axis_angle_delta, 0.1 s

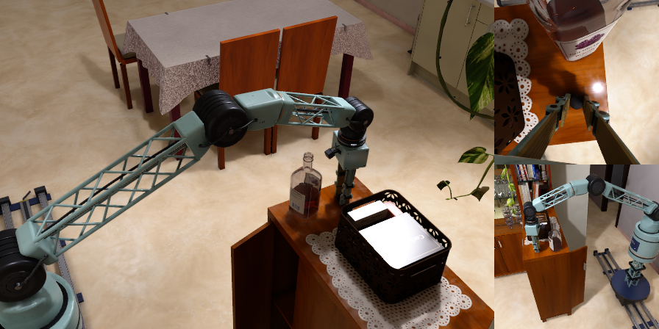R 1079 7 1099, 0 0 -100, 25 97 0, 34. Camera 166 -1056 2344, 35 69 -63, 89 -45 0

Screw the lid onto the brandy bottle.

position: 0.0 0.0 1.1; rotation: 0.13 -0.99 0.01 0.1; gripper: 2.4
